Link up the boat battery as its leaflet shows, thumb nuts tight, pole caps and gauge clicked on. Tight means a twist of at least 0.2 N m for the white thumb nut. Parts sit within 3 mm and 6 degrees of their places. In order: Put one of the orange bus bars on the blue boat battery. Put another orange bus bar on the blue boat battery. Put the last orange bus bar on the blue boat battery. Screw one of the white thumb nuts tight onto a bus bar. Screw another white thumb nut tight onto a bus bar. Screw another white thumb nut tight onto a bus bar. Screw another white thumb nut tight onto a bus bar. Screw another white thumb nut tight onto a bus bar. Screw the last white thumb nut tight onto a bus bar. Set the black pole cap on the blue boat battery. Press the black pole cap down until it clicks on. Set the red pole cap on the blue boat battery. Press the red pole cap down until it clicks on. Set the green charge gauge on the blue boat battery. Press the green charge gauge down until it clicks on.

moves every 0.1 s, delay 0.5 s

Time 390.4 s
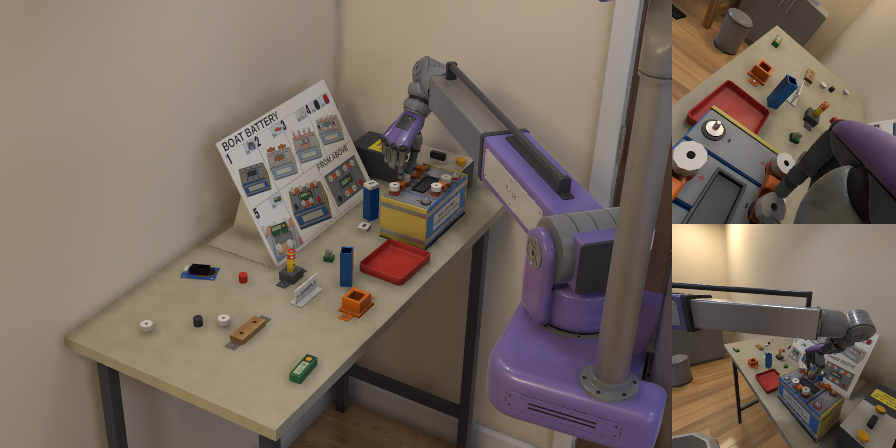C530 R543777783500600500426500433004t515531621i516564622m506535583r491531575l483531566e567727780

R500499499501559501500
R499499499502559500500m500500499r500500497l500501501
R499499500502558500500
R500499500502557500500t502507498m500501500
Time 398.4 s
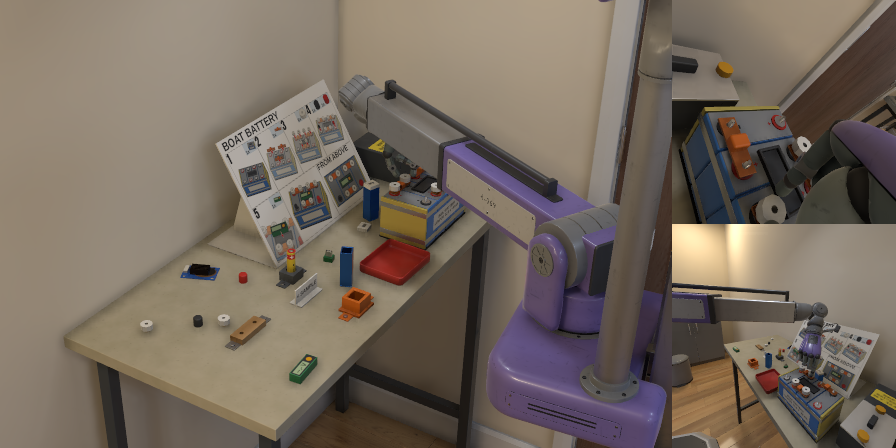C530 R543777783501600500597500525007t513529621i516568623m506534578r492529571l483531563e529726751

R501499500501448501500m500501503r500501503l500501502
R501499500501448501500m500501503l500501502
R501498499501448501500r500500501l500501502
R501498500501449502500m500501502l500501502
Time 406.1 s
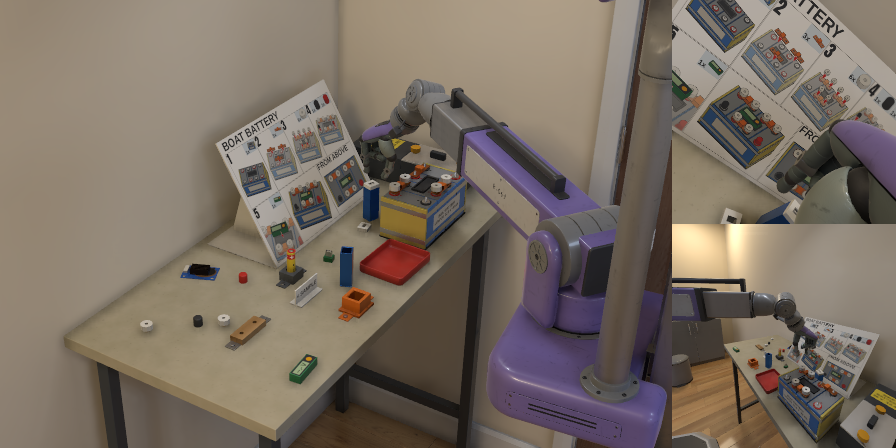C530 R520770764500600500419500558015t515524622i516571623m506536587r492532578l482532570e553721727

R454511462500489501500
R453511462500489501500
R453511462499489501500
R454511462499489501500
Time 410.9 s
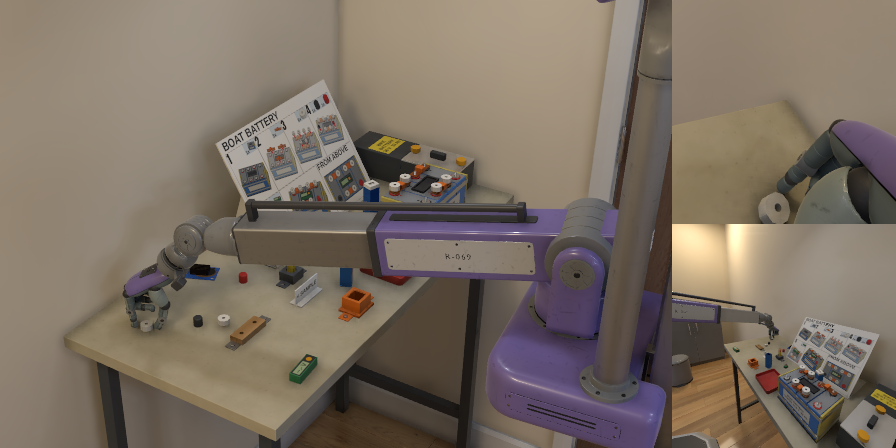C530 R410807677500600501401500512012t515526622i515568623m506536587r492532578l482532570e461752669

Rt501511496i502487497l502499496
R501496500t501511496m501498496r500499496l502499496
R501490500t501512496i502486497m501498496r500499496l502500496
R501484500i502487497m500498496r500499496l501499496
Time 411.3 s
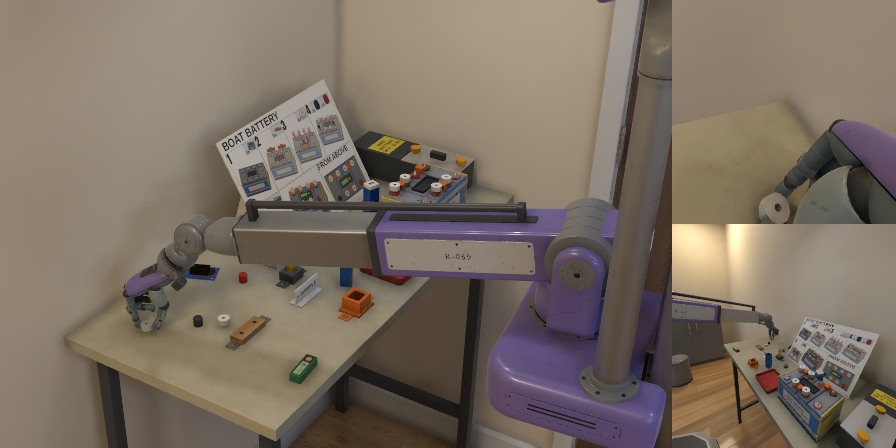C530 R410807677500600501401500512008t515529622i515566623m506536587r492532578l482532570e461752669

R501480500m500499496r500499496l501499496
R501484500t501513496i502488497m500499496r500499496l500499496
R502491501t501514496m500499496r500499496
Rm500499496r500499496
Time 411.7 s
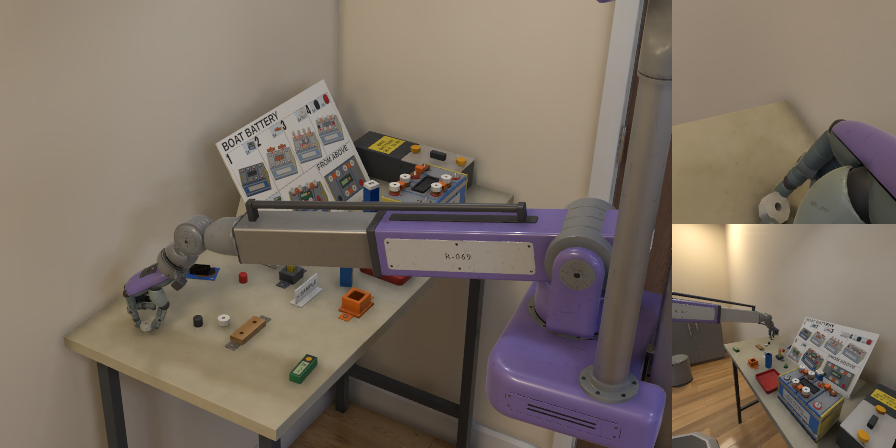C530 R410806677500600501401500512004t515530621i516564622m507534582r492530574l483531565e461750669

R501499500m500499496r500499496l501501499
hold
Rm500500497r500500496l500501499
R502497501
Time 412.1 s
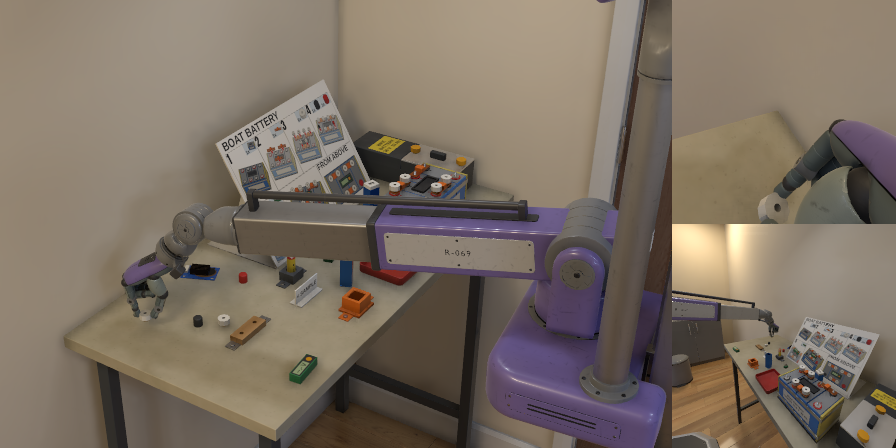C530 R410799677500600501401500512004t515529621i516563622m507532577r492529570l484530560e461745669

R503487502
R505476503t502515496m500501498
R511465508
R518458515500499500500
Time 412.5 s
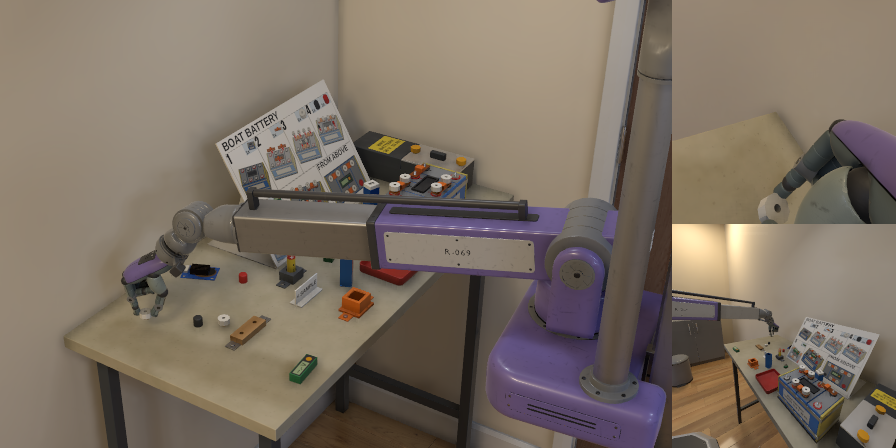C530 R410799677500600501401500512003t514529622i516563622m507531573r492528567l484530558e461745669

R528460523
R536464530499499500500
R541470534499498500500
R543476536500498500500
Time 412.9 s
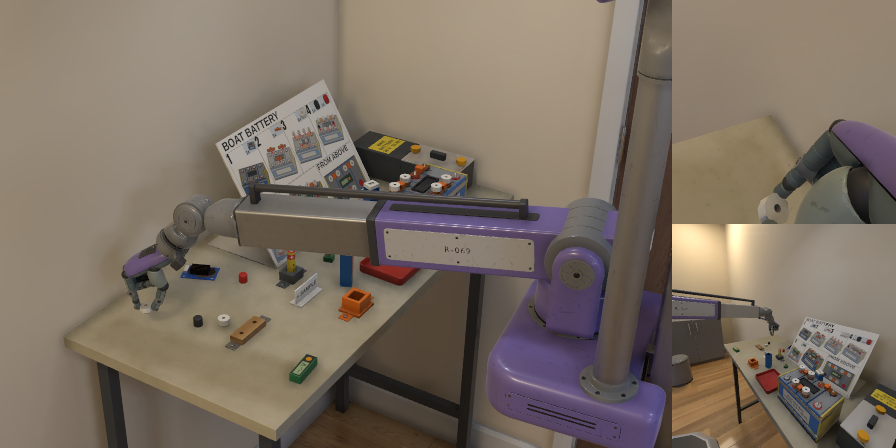C530 R411792678500600501401500512004t515529622i516563622m507532570r492528565l483531557e464737670

R544482536500498500500
R546485537
R546488538500498499500
R547490539500498499500
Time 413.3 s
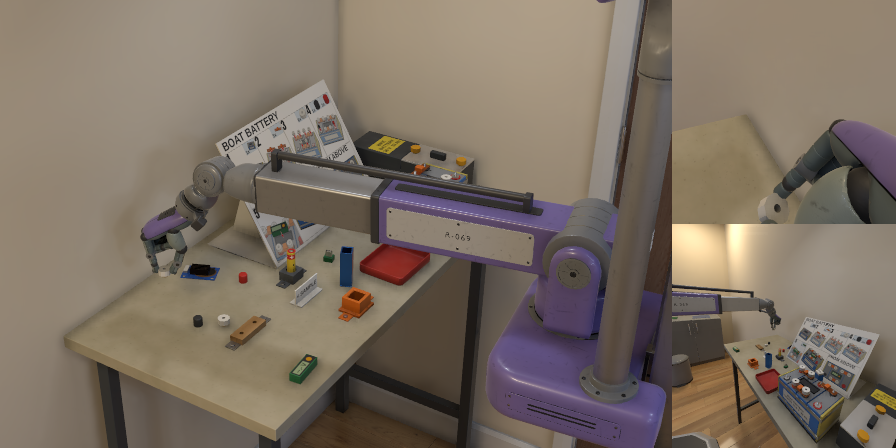C530 R424776689500600500401500510004t515529622i516563622m507532570r492528565l483531557e477724681

R547492539500498500500t503515495i501489497r500501498l501500500
R547494538500498500500
R546495538500497499500
R547496539500497499500
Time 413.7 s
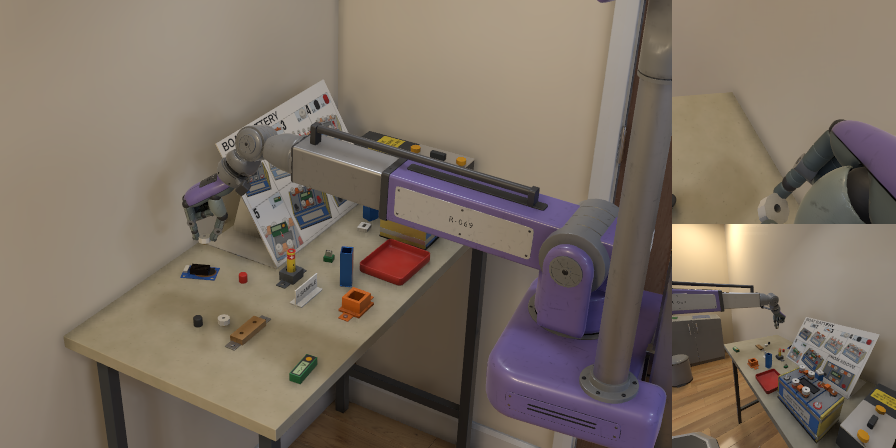C530 R443769705500600500400500508004t515529622i516563622m507532570r492528565l483531557e494719695

R547498539
R547499538500498499500
R547499539500497499500
R546499539
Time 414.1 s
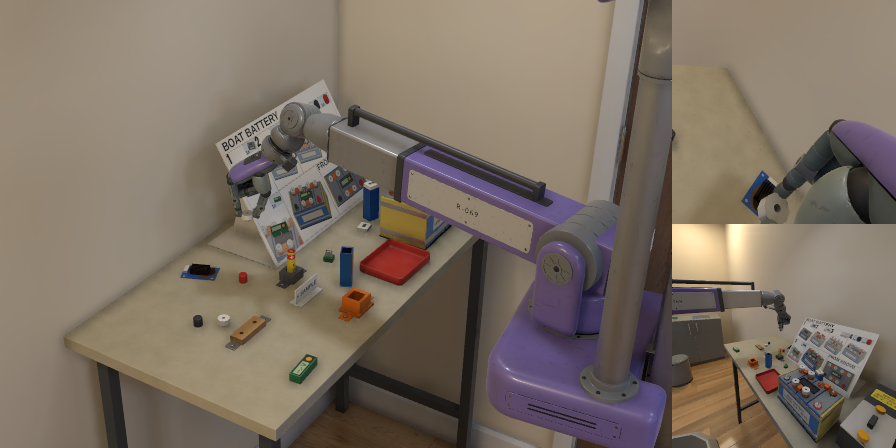C530 R463766722499600500400499504004t516529622i516563622m507532570r493529564l483531556e512717709

R545499538500498500500
R546499538501497500500
R547499538
R547500538500498499500
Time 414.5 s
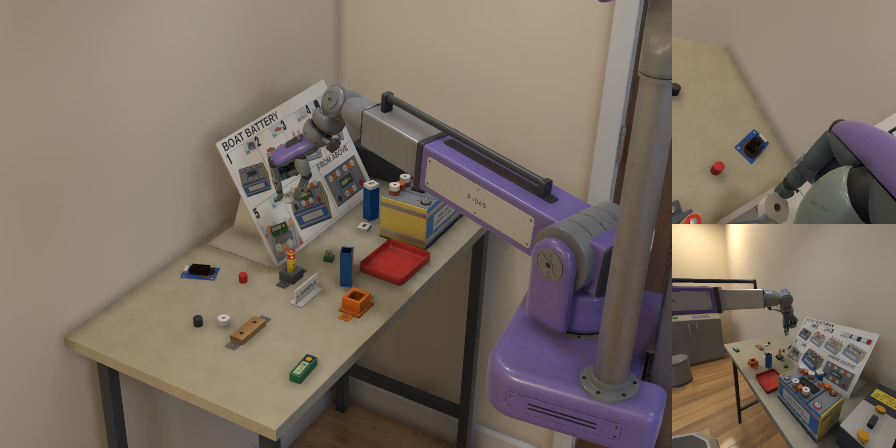C530 R484765739500600500400500500004t516530622i516563622m507532570r493529564l483531556e529716725

R545500537500498499500
R545499538500498499500
R546499538500498499500
R546501538
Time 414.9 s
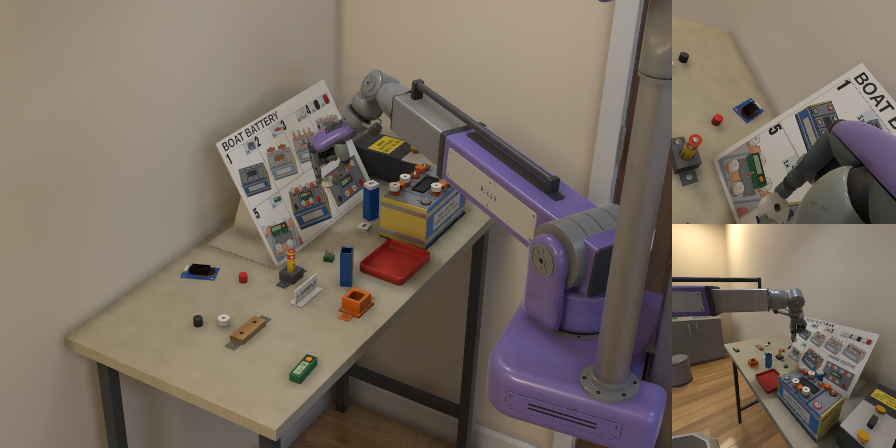C530 R504765756499600500400499496004t516530622i516563622m507532570r493529564l483531556e546716740

R546505537500499500500
R544509536500498500500
R536516530
R526522521501498499500t501514495
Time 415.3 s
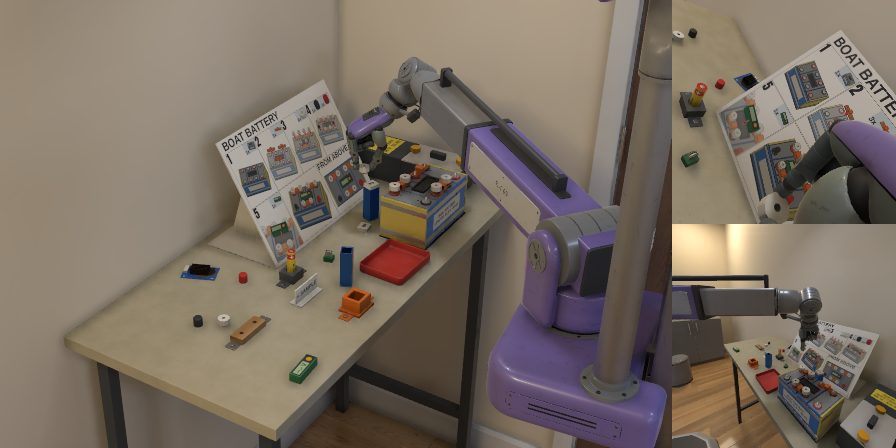C530 R524765772500600500400500493004t516530622i516563622m507532570r493529564l483531556e562716756

R516518512501494499500
R505508504501491499500
R501502500500491500500
R500500499500493500500
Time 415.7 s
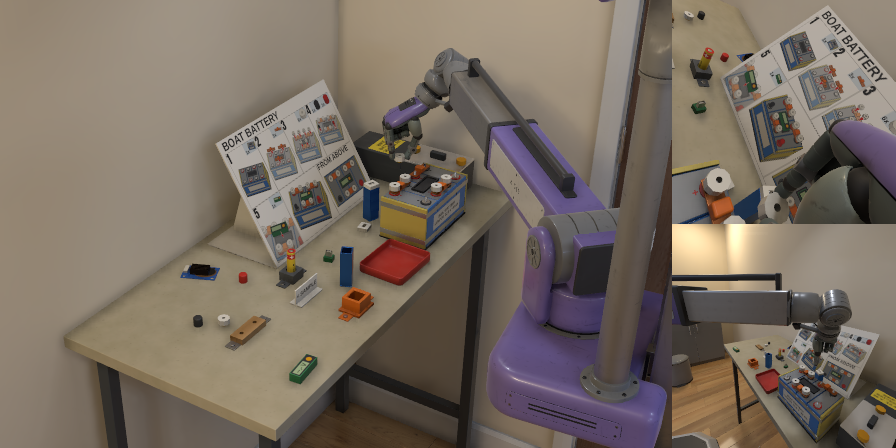C530 R544768789499600499400499491004t516530622i516563622m507532570r493529564l483531556e577720772

R500499499500496500500
hold
hold
hold
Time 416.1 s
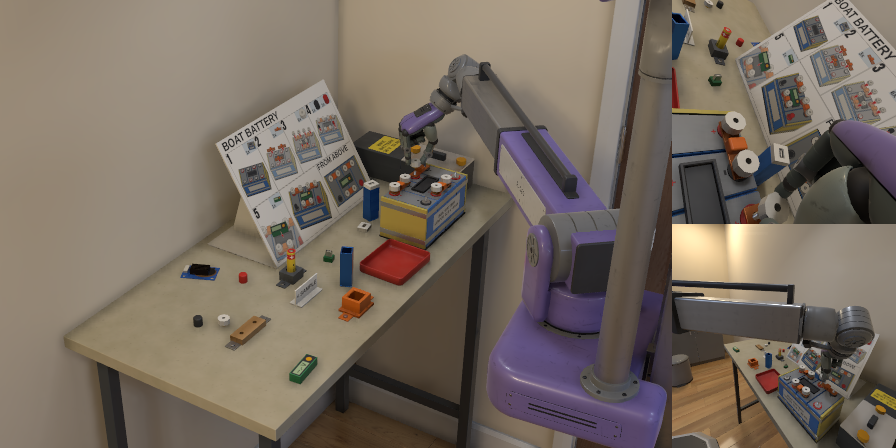C530 R549775793500600500402500482003t516530622i516563622m507532570r493529564l483531556e580725778

hold
R499499498
hold
hold
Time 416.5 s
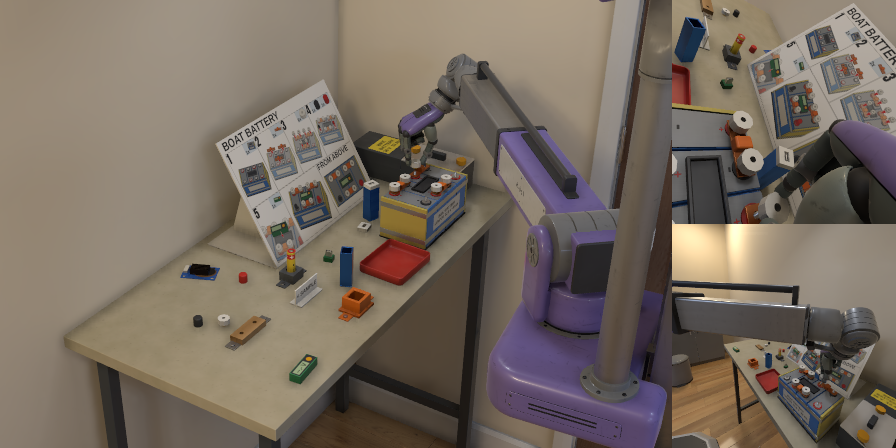C530 R549775793500600500403500477003t516530622i516563622m507532570r493529564l483531556e580725779

hold
R500501498t500513496
R500503498
R500505499
R501505499
R501505499
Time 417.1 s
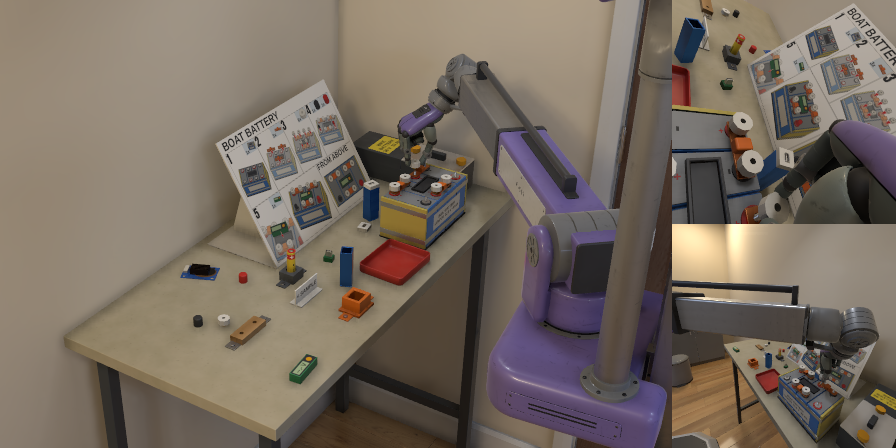C530 R549775793500600500403500477003t516530622i516563622m507532570r493529564l483531556e579725778

R500503499
R500502499
hold
hold
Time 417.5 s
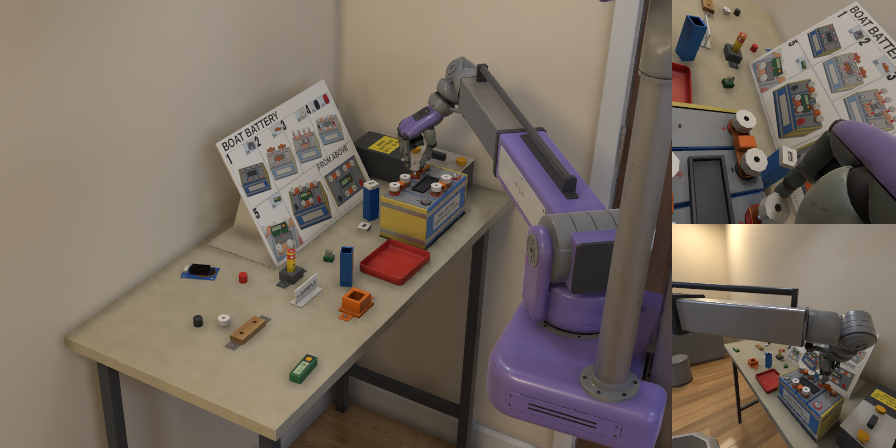C530 R549777793500600500403500476003t514530622i516563622m507532570r493529564l483531556e580727778

R500502500500522500500
R500501501500544500500
R500501500500553501500t503513496
R500500500501554501500
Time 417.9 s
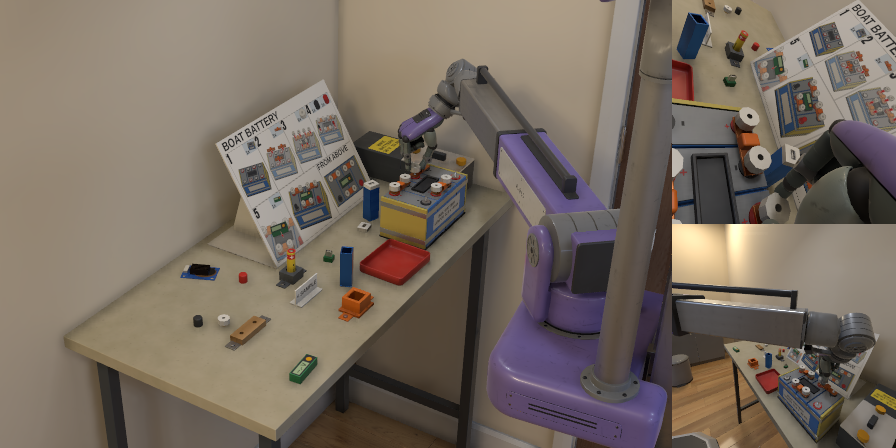C530 R549778793500600500403500477003t514530622i516563622m507532570r493529564l483531556e580727778

R500499500501553501500
R500499500501553500500
R501500499501553499500
R501500499501550499500
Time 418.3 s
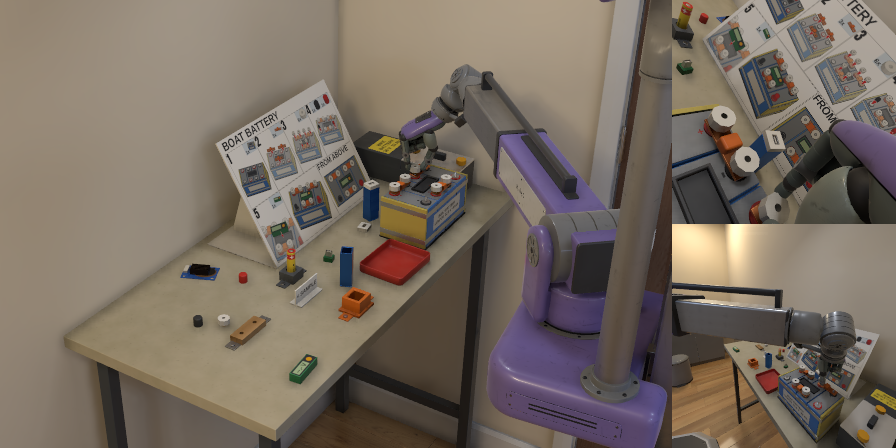C530 R549778793500600499404500528004t514530622i516563622m507532570r493529564l483531556e581727764

R500500499501532500500
hold
R500500500500502499500
hold
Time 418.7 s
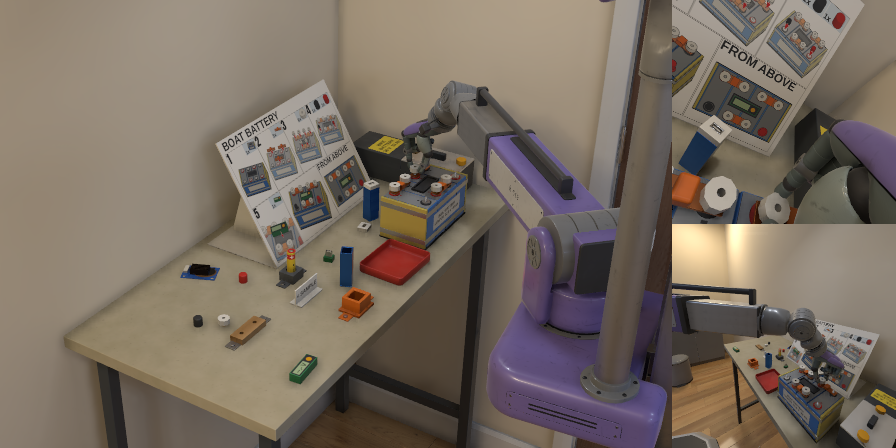C530 R550778793500600499453501588003t514530622i516563622m507532570r493529564l483531556e573727746

hold
R500499499500498500500t502510497i501491498
R500498498500492500500t501503499i501497499r500500499
R500495498500474500500t500499500i501500500r500500501
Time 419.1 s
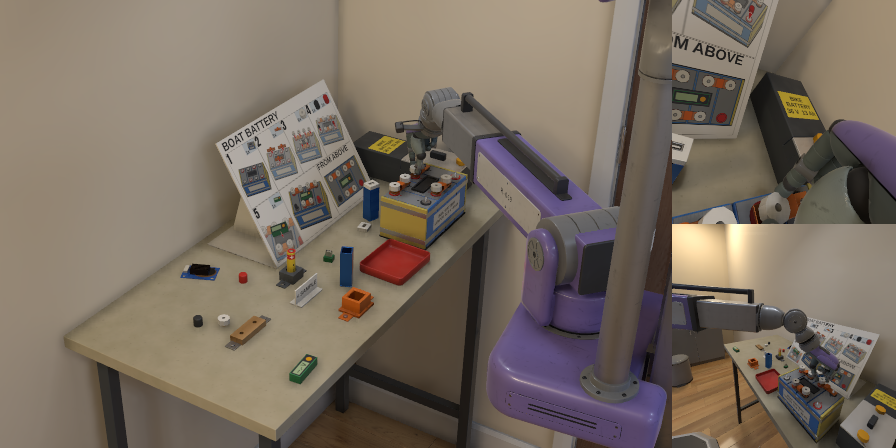C530 R550778793500600500480500598003t514530622i516563622m507532570r493529564l483531556e567727743

R500493499501457501500i500499500r499500500
R500494500501449501500t500498500i500499500r500500499
R501497500500447501500i500499500r500500499
R501499500499446500500t500497500i500502500
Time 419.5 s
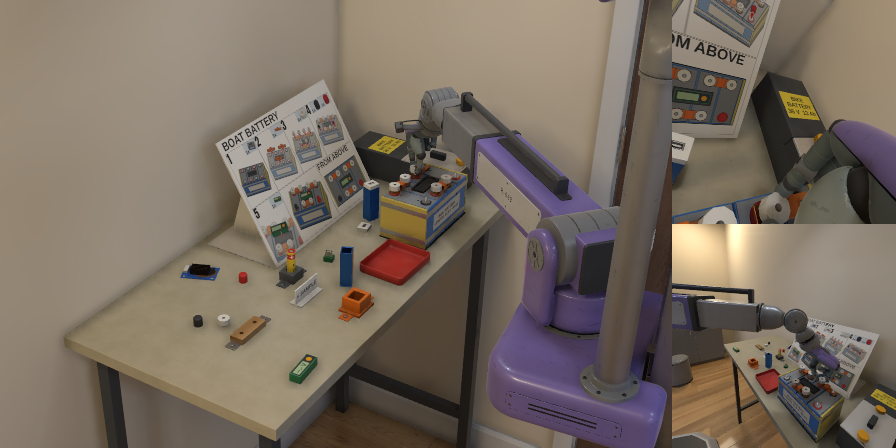C530 R550778793500600500474500597004t515530622i515565623m507532570r493529564l483531556e568727743

R501500499499446500500i500503500
R500500499499447501500
R500500500499446501500t501502500i500498499m499504517r499503513l499502514
R500501500499447499500t501505500i500498500
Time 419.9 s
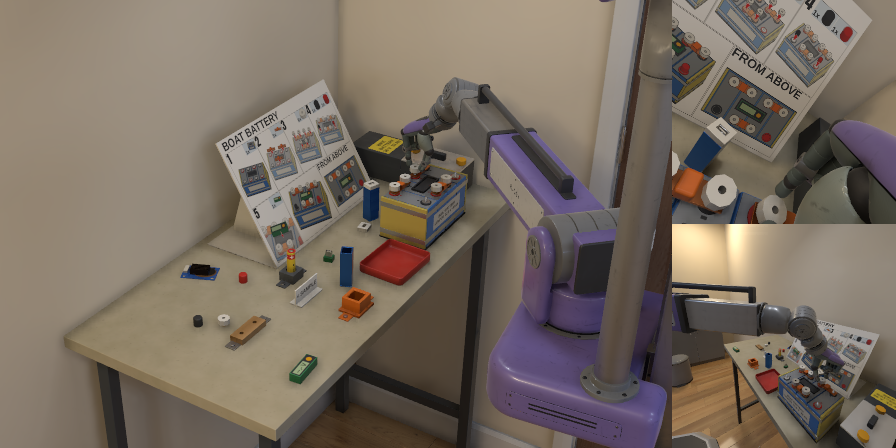C530 R550776793500600501417500556006t515528622i516565623m507532570r493529565l483531557e579726755

R500501500499449499500i499499500
R500501499499465499500t500504500
R500500499499482499500t499499500i500497500
R500500499499493499500t499502500i500498500
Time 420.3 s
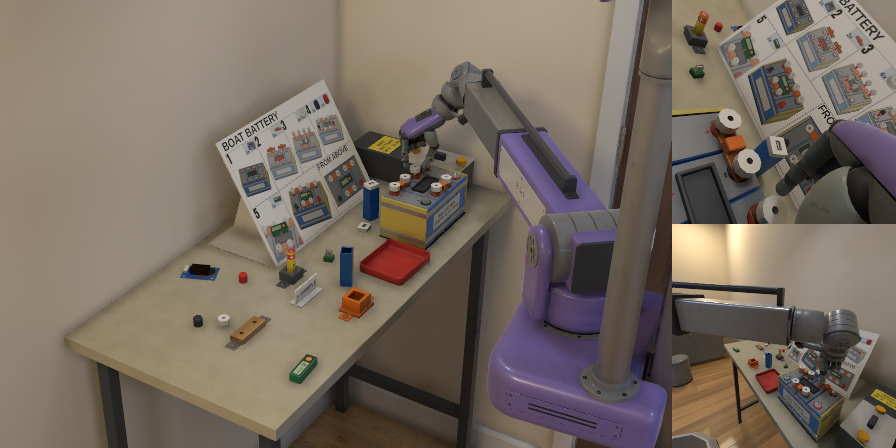C530 R550777793499600501402500480009t515526622i516567623m507533573r493529567l483530559e580726776

R500500499499501500500t500507498i501493499m500499498r500499498l500500499
R501499499499522500500t501513496i502489498m501498496r500499496l501499496
R501499499500544500500t502514495i502487497m501498496
R501499499500554500500t503515495i502486497m501498496r500499496l502499496
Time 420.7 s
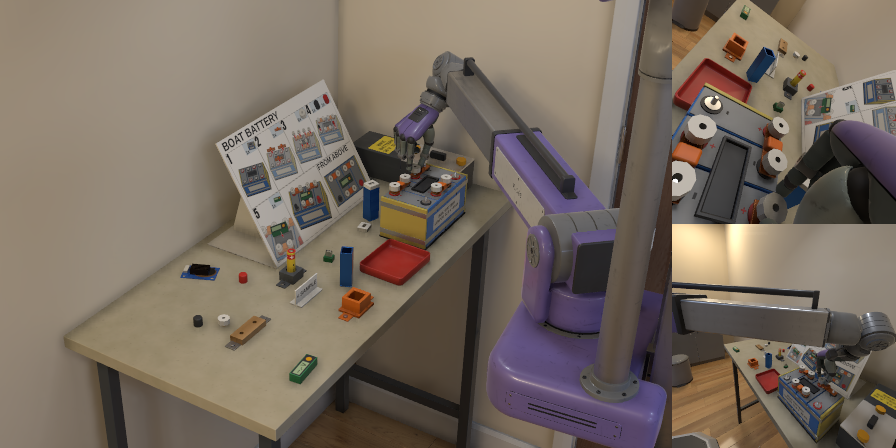C530 R550777793500600501426500433008t515529622i515566623m506536586r492532578l482532570e573726789

R500499499500557501500t503514496m500498496r500499496l502500496
R500499499501556501500m500498496r500499496l501500496
R500499498501557500500m500499496r500499496l501499496
R500499499501557500500i501488497m500499496r500499496l500499496
